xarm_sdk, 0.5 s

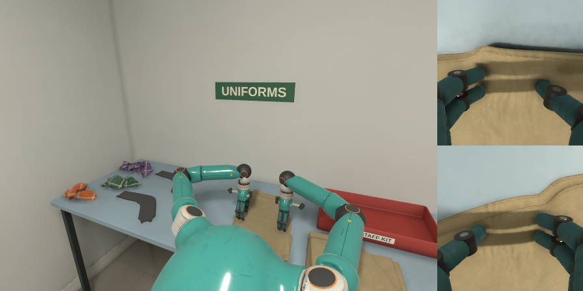R 536 64 20, 0 0 -100, -98 -21 0, 54, tips 0 -36 145, 12 36 146, -12 35 146. L 488 260 20, 0 -1 -100, 98 21 0, 55, tips 0 37 146, 12 -35 146, -12 -36 146. Base. Camera -383 -325 735, 72 61 -32, 64 -77 -3
right.set_servo_cartesian([536.1, 64.1, 20.0, -179.8, 0.2, -78.1])
right.set_gripper_position(365)
right.move_thumb(0.0, -36.0, 145.5)
right.move_index(11.5, 35.5, 146.4)
right.move_middle(-11.5, 35.0, 146.5)
left.set_servo_cartesian([488.4, 259.8, 19.8, -179.9, 0.3, 102.0])
left.set_gripper_position(372)
left.move_thumb(0.0, 36.7, 145.5)
left.move_index(11.5, -35.3, 146.3)
left.move_middle(-11.5, -35.8, 146.4)
base.move(0.0, 0.0, 0.0)

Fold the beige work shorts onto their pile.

right.set_servo_cartesian([538.3, 64.2, 15.0, -179.5, 0.1, -78.1])
right.set_gripper_position(202)
right.move_thumb(0.0, -27.9, 145.6)
right.move_index(11.5, 29.4, 146.4)
right.move_middle(-11.5, 27.5, 146.4)
left.set_servo_cartesian([488.8, 260.3, 16.0, -179.9, 0.2, 102.0])
left.set_gripper_position(215)
left.move_thumb(0.0, 29.3, 145.6)
left.move_index(11.5, -29.0, 146.3)
left.move_middle(-11.5, -28.3, 146.3)
base.move(0.1, 0.1, 0.0)
